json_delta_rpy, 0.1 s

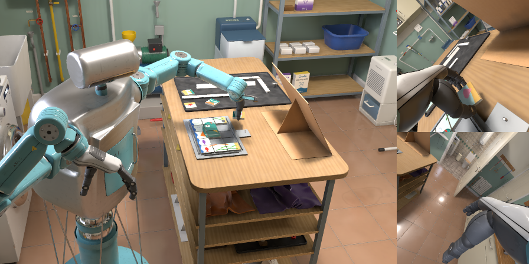R 360 -401 362, 0 0 -100, 92 38 0, 96, tips 15 -12 123, 21 106 124, 4 106 125. L 399 627 72, -2 8 -100, 25 -96 -8, 50, tips 15 -13 124, 24 -78 125, 7 -78 125. Base. Camera 864 -1118 1050, -30 80 -52, 93 37 2

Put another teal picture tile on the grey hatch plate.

{"left": {"grip": 0.37}, "base": {"forward": 6.0, "left": -8.5, "turn_left": 0.4}}
